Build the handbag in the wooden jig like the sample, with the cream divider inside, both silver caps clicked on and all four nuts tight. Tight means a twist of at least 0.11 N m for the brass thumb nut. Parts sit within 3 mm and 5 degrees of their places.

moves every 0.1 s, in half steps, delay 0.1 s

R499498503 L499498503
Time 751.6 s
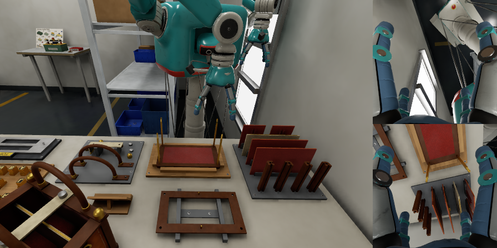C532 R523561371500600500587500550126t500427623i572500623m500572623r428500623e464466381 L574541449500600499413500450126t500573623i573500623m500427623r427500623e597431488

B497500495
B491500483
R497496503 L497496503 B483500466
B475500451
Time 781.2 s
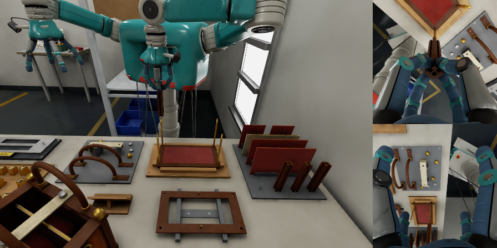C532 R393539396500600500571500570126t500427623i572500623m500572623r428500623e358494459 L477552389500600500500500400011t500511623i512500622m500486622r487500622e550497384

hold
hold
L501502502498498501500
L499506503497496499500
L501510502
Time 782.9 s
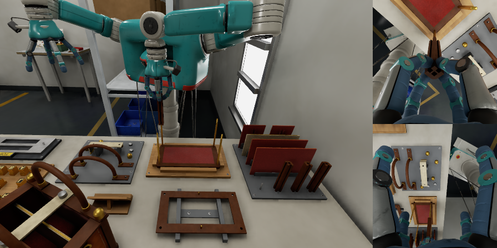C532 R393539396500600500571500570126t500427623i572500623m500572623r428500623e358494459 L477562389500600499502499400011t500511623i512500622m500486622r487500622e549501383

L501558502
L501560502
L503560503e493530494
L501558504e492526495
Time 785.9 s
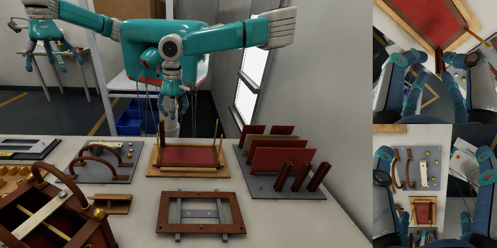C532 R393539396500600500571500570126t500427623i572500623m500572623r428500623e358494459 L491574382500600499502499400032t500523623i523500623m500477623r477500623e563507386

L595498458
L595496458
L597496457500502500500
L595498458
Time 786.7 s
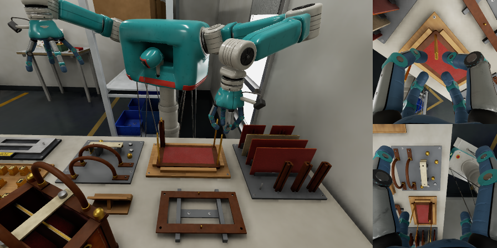C532 R393539396500600500571500570126t500427623i572500623m500572623r428500623e358494459 L532574363499600499501499400032t500523623i523500623m500477623r477500623e589504406

L582514463
L590518460
L592518459
L593518459
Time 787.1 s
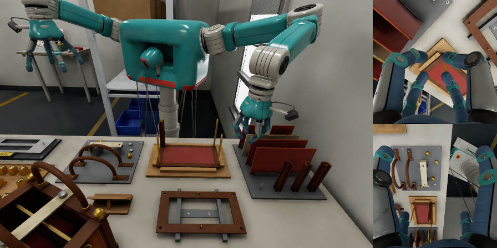C532 R393539396500600500571500570126t500427623i572500623m500572623r428500623e358494459 L550577354499600500500500400032t500523623i523500623m500477623r477500623e593504410

L593520459
L582520463
L569522468500502500500
L546532481e493512488
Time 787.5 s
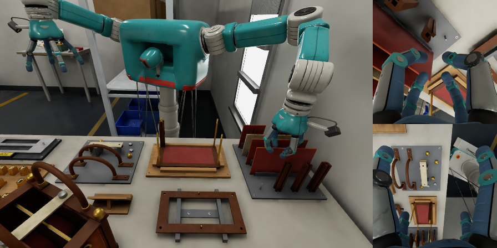C532 R393539396500600500571500570126t500427623i572500623m500572623r428500623e358494459 L569582345499600500500500400032t500523623i523500623m500477623r477500623e594506410

L522540492e491508488
L507534497
L503526501
L501514502
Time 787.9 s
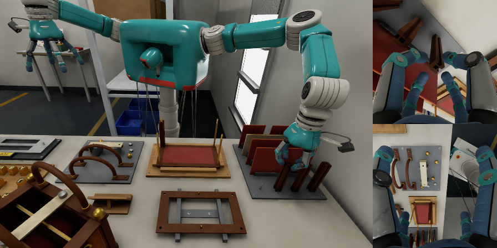C532 R393539396500600500571500570126t500427623i572500623m500572623r428500623e358495459 L576591342499600500499500400032t500523623i523500623m500477623r477500623e592510407

hold
hold
hold
L501498502497500499500
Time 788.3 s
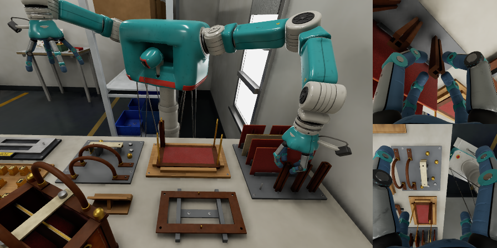C532 R393539396500600500571500570126t500427623i572500623m500572623r428500623e358495459 L576592342499600500500500400032t500523623i523500623m500477623r477500623e592510407

L498500501t500496500i496500500m500505500r504500500
L498500501i495500500m500506500r505500500
Lt500496500i495500500r505500500
Lt500496501i495500500m500506500r506500500
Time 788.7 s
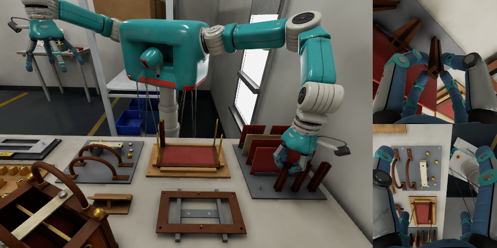C532 R393539396500600500571500570126t500427623i572500623m500572623r428500623e358495459 L576593342500600499500499400025t500520623i520500623m500481624r480500623e592510407

L501498502t500496501i495500500m500506500r506500500
Lt500495500i495500500m500506500r506500500
Lt500494500i494500500m500506500r506500500
Lt500494499i496500499m500502499
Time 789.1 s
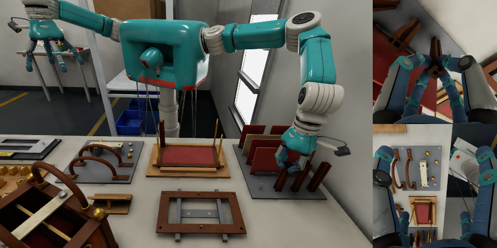C532 R393539396500600500571500570126t500427623i572500623m500572623r428500623e358495459 L576593342500600499500499400016t500515624i515500624m500486624r486500624e592510407

Lt500493497i491500495m500511494r510500495
Lt500488492i482500489m500520487r519500488
L501496502t500483489i475500483m500527482r525500482
L501486502i476500484m500525483
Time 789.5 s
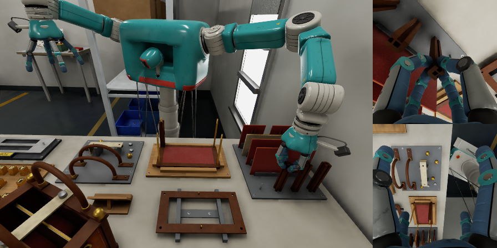C532 R393539396500600500571500570126t500427623i572500623m500572623r428500623e358495459 L576593342500600499500499400012t500513623i513500623m500488623r488500623e592510407

L501472502t500485491i477500485r523500485
L499454503
L494438507
L481426518
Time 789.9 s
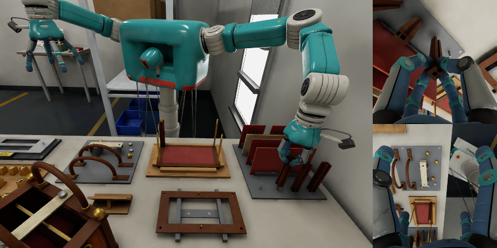C532 R393539396500600500571500570126t500427623i572500623m500572623r428500623e358495459 L575586342500600499500499400011t500513623i513500623m500488623r488500623e593508408

L473418529
L465414537
L460416541
L454428547
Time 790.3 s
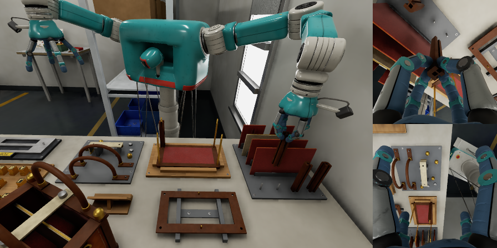C532 R393539396500600500571500570126t500427623i572500623m500572623r428500623e358495459 L569568348500600499500499400011t500513623i513500623m500488623r488500623e596502415

L448440554
L440456563
L434470569
L430476571
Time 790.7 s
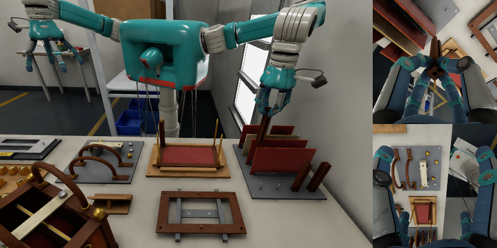C532 R393539396500600500571500570126t500427623i572500623m500572623r428500623e358495459 L556556361500600499499499400011t500513623i513500623m500488623r488500623e598499421

L430478571503500501500
L429476572
L430478571
L437484566
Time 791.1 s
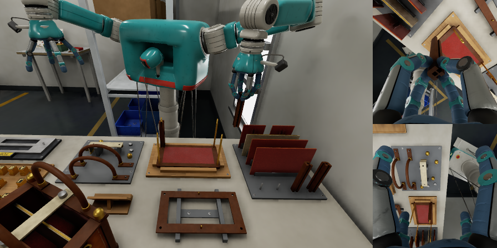C532 R393539396500600500571500570126t500427623i572500623m500572623r428500623e358495459 L541552377500600499499499400011t500513623i513500623m500488623r488500623e599497422

L444492557i477499485r522499485
L462498542i477499485r522499485
L478502525i477499485m501525484r522499485
L490502512i477499485m501525484r523499485
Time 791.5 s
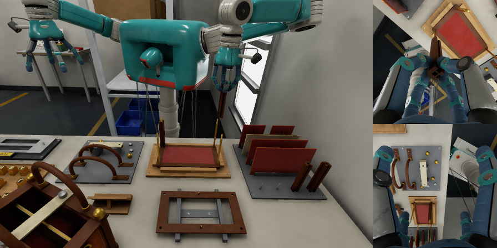C532 R393539396500600500571500570126t500427623i572500623m500572623r428500623e358495459 L530551388500600499499499400011t500513623i513500623m500488623r488500623e597497419

Li477498485m501525484r523498485
Li477498485m501525484r523498485
Li477498485m501525484r523498485
Li477498485m501525484r523498485
L500504500502498499500i477498485m501525484r523498485
L500510500502496499500i477498485m501525484r523498485
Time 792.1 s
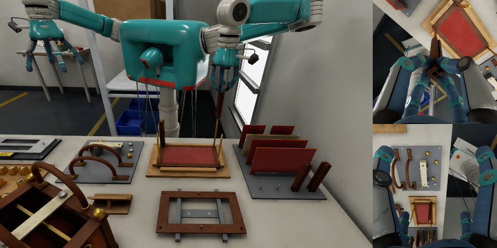C532 R393539396500600500571500570126t500427623i572500623m500572623r428500623e358495459 L530551389500600500500500400011t500513623i513500623m500488623r488500623e596497418

L500514500i477498485m501525484r523498485
L501516502i477498485m501525484r523498485
L501516504i477498485m501525484r523498485
L501516502i477498485m501525484r523498485
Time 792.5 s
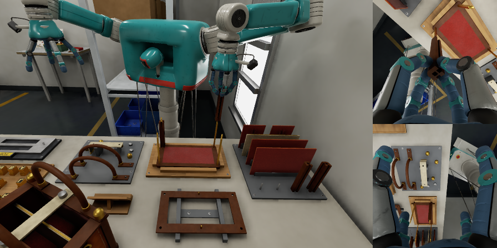C532 R393539396500600500571500570126t500427623i572500623m500572623r428500623e358495459 L529555389500600501501501400011t500513623i513500623m500488623r488500623e596498417

L501514502i477498485m501525484r523498485
L501512502i477498485m501525484r523498485
Li477498485m501525484r523498485
Li477498485m501525484r523498485
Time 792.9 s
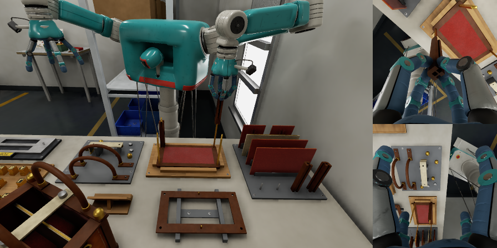C532 R393539396500600500571500570126t500427623i572500623m500572623r428500623e358495459 L529559389500600501501501400011t500513623i513500623m500488623r488500623e596498417

Li477498485m501525484r523498485
Li477498485m501525484r523498485
L501500502i477497485m501525484r523497485
L501508502i477497485m501525484r523497485
L501520502i477497485m501525484r523497485
L501536502i477497485m501525484r523497485
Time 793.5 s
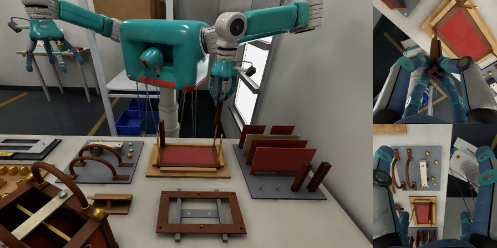C532 R393539396500600500571500570126t500427623i572500623m500572623r428500623e358495459 L529560389500600500501500400011t500513623i513500623m500488623r488500623e596499417

L501550502i477497485m501525484r523497485
L501558502i477497485m501525484r523497485e495508487
L501560502i477497485m501525484r523497485
L499558503i477497485m501525484r523497485
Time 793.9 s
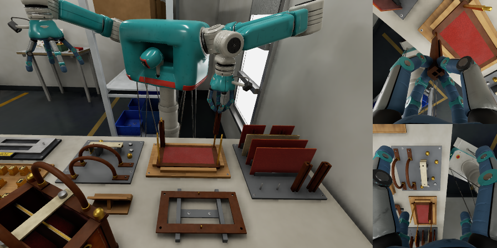C532 R393538396500600500571500570126t500427623i572500623m500572623r428500623e358495459 L529572388500600501501501400011t500513623i513500623m500488623r488500623e595501415

L501558504i477497485m501525483r523497484
L501548502i477497485m501525483r523497484
L501536502i477497485m501525483r523497484
L501524502i477497485m501525484r523497485
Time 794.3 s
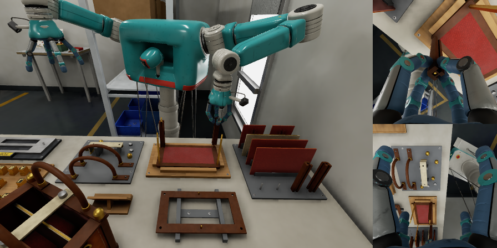C532 R393539396500600500571500570126t500427623i572500623m500572623r428500623e358495459 L529585389500600501501501400011t500512623i513500623m500488623r488500623e594504411

L501516502t500489494i482498490m501519489r518498490
L501508502t500496498i493499497m500507497r506499497
Lt500501500i501500500m500499500r499500500
Lt500502500i502500500m500498500r498500500
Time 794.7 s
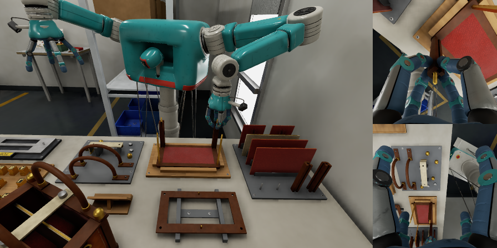C532 R393539397500600500571500570126t500427623i572500623m500572623r428500623e358494459 L529588389500600500501500400014t500514623i515500623m500486624r487500623e593506409

Lt500503500i503500500m500497500r497500500
Lt500504500i504500500m500496500r496500500
Lt500508500i508500500m500491500r491500500
Lt500506500i506500500m500493500
Lr494500500
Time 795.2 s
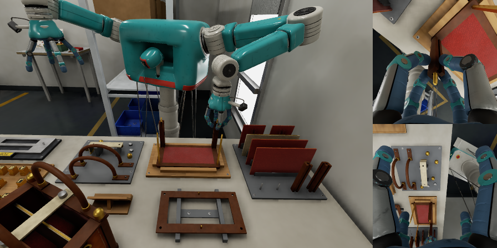C532 R393539396500600500571500570126t500427623i572500623m500572623r428500623e358495459 L529588389500600501501501400022t500518623i518500623m500483623r483500623e593506409

hold
hold
hold
L501484502
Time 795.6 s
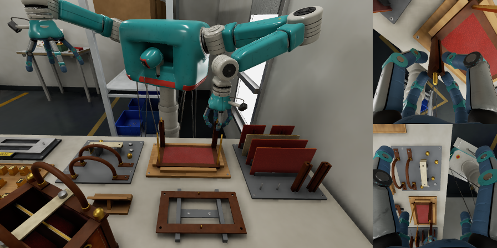C532 R393539396500600500571500570126t500427623i572500623m500572623r428500623e358494459 L529588389500600501501501400031t500522623i522500623m500478624r477500623e593506409

L501470502
L500454500498502501500
L503442497498504501500
L510446492500508500500
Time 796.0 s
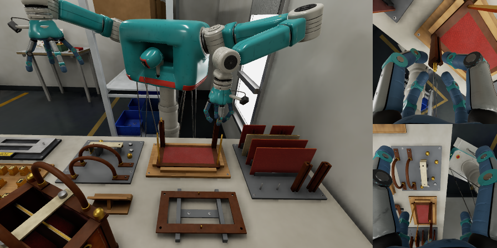C532 R393539396500600500571500570126t500427623i572500623m500572623r428500623e358495459 L529581388500600500500500400031t500522623i522500623m500478624r477500623e594504411

L519460487500514500500
L534480477500524500500
L547496465500534500500
L562506455500546500500
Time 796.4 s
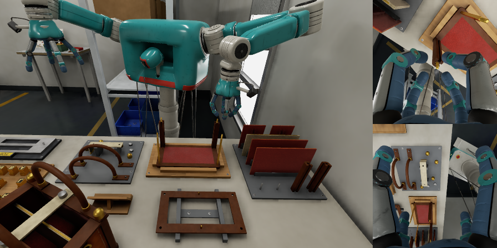C532 R393539396500600500571500570126t500427623i572500623m500572623r428500623e358494459 L535574384500600500486500401031t500522623i522500623m500478624r477500623e597501417

L574510447500554500500
L583510441500560500500
L583512441500562500500
L582512439500562500500
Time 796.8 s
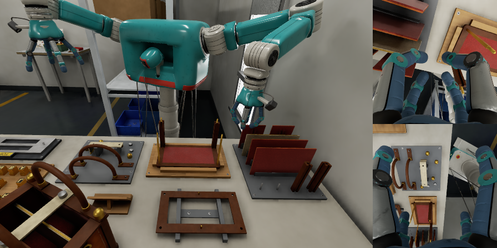C532 R393539396500600500571500570126t500427623i572500623m500572623r428500623e358495459 L552577372500600500447500415031t500522623i522500623m500478624r477500623e599500421

L582512439500564500500
L580512440498564501500
L580510440498562501500
L582510439499562498500
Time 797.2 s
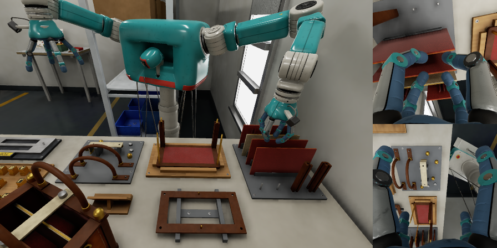C532 R393539396500600500571500570126t500427623i572500623m500572623r428500623e358495459 L569580358499600500414499449031t500522623i522500623m500478624r477500623e599501420

L580512440499562498500
L571514446498556501500e484514468
L562518455500548500500
L540526470499532498500
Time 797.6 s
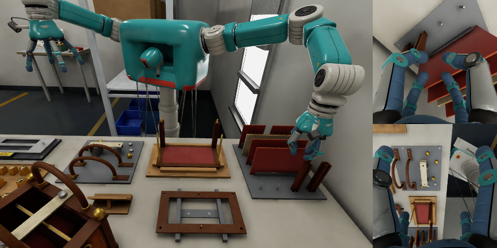C532 R393538396500600500571500570126t500427623i572500623m500572623r428500623e358494459 L586583345499600500401499490031t500522623i522500623m500478624r477500623e596505414

L521538488500516500500
L509534496
L503526501
L501512502
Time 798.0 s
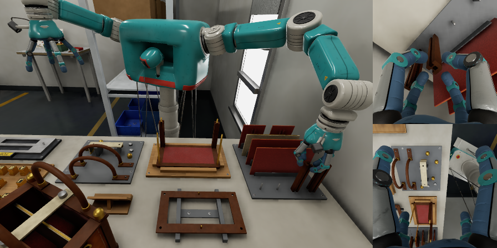C532 R393539396500600500571500570126t500427623i572500623m500572623r428500623e358494459 L590591342499600500400499501031t500522623i522500623m500478624r477500623e594509409

hold
hold
L498502501497498499500
L496504501t500496500i496500500m500505500r505500500
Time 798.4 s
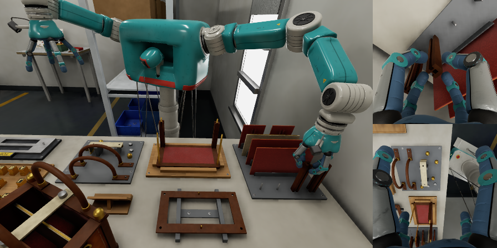C532 R393539396500600500571500570126t500427623i572500623m500572623r428500623e358494459 L590592342500600500400500500031t500522623i522500623m500478624r477500623e594510409

Lt500495500i495500500m500506500
L501498502500498500500r505500500
Lt500495500i495500500m500506500r506500500
Lt500495500i495500500m500506500r506500500
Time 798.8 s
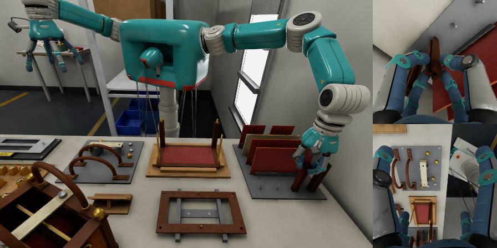C532 R393539396500600500571500570126t500427623i572500623m500572623r428500623e358494459 L590593342500600499400500499022t500518623i518500623m500483624r482500623e594510409

Lt500495500i495500500m500506500r506500500
Lt500495500i495500500m500507499r506500499
Lt500500499i494500500m500502499r502500500
Lt500494496i491500495m500511494r510500495
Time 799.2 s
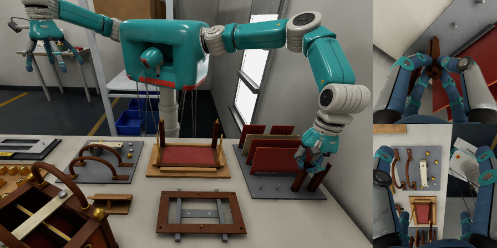C532 R393539396500600500571500570126t500427623i572500623m500572623r428500623e358494459 L590593342500600499400500499015t500514624i514500624m500486624r486500624e594510409

Lt500487493i483500489m500520488r519500489
L500496500t500482490i477500484m500526483r526500483
L500484500
L498470501r524500484
L493454503500498500500
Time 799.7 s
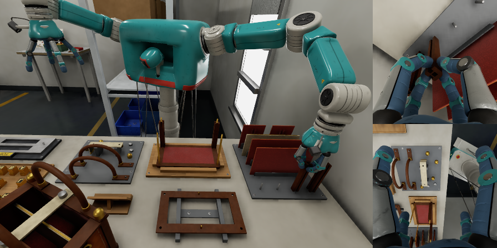C532 R393539396500600500571500570126t500427623i572500623m500572623r428500623e358494459 L590592341500600499400500499011t500513623i512500623m500488623r487500623e594510409

L481442505500492500500
L455448510500480500500
L427462517500472500500
L413468518500466500500
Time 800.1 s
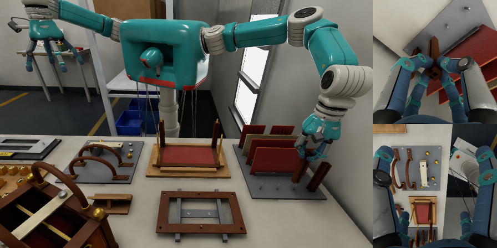C532 R393539396500600500571500570126t500427623i572500623m500572623r428500623e358494459 L584582343500600499400500492011t500513623i512500622m500488623r487500623e595506412

L409468519500462500500
L407468520500462500500
L405468520501462502500
L407470520501462502500
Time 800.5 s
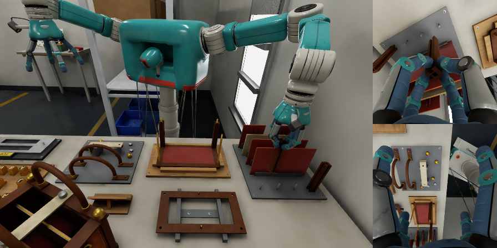C532 R393539396500600500571500570126t500427623i572500623m500572623r428500623e358494459 L564575347500600499406500465011t500513623i512500622m500488623r487500623e594504411

L406470518500462500500
L404468519500462500500
L407468520501462502500e470490471
L407468520501460502500
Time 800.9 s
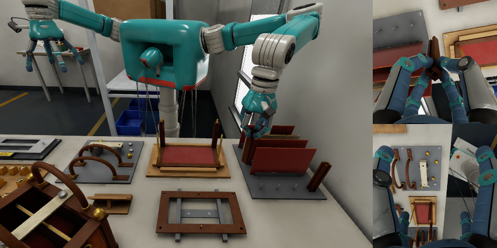C532 R393539396500600500571500570126t500427623i572500623m500572623r428500623e358494459 L543569351500600499420500440011t500513623i512500622m500488623r487500623e590504406

L405468520500462500500
L405468520500462500500
L407470520500462500500i478501486m499524485r524501484
L407468520500462500500
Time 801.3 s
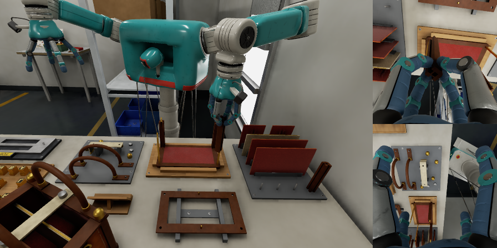C532 R393539396500600500571500570126t500427623i572500623m500572623r428500623e358495459 L522562355500600500440500420011t500513623i512500622m500488623r487500623e581502398

L404468519500462500500
L404468519500460500500
L407468520501462502500e431480470
L409468519501464502500
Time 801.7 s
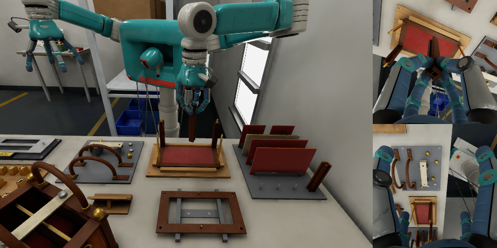C532 R393539396500600500571500570126t500427623i572500623m500572623r428500623e358495459 L501556359500600500466500406011t500513623i512500622m500488623r487500623e567500390

L417472518500466500500
L435484516498472501500
L451494512498480501500
L465500509500486500500
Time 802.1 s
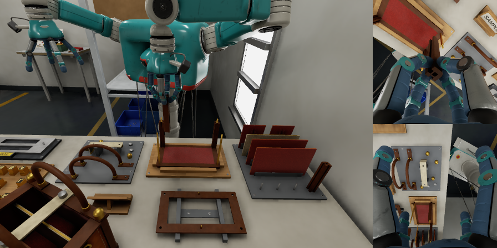C532 R393539396500600500571500570126t500427623i572500623m500572623r428500623e358494459 L483551363500600500490500400011t500513623i512500622m500488623r487500623e553497385

L472504506500488500500
L484502504
hold
hold
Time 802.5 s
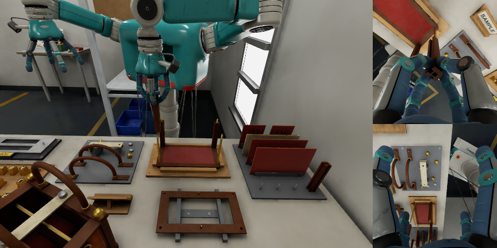C532 R393539396500600500571500570126t500427623i572500623m500572623r428500623e358494459 L477551364500600500499500400011t500513623i512500622m500488623r487500623e547497383

hold
Li479501486m499523485r524501484
L501500502i479501486m499523485r524501484
L501506504500500504500i479501486m499523485r524501484
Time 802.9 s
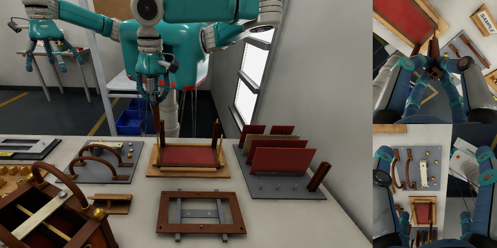C532 R393539396500600500571500570126t500427623i572500623m500572623r428500623e358494459 L477551364500600500499500400011t500513623i512500622m500488623r487500623e547497383

L501512504i479501486m499523485r524501484
L503514503499500503500i479501486m499523485r524501484
L501516502i479501486m499523485r524501484
L501514502i479501486m499523485r524501484
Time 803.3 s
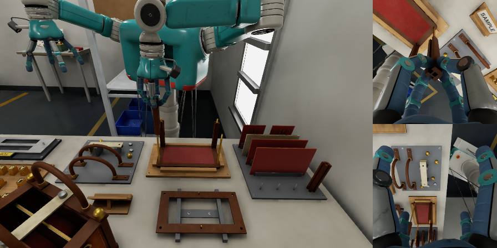C532 R393539396500600500571500570126t500427623i572500623m500572623r428500623e358494459 L477555364497600499499499400011t500513623i512500622m500488623r487500623e549498383

L501514502i479501487m499523485r524501484
L501512502i479501487m499523485r524501484
L501508502i479502487m499523485r524501484
Li479502486m499523485r524502484
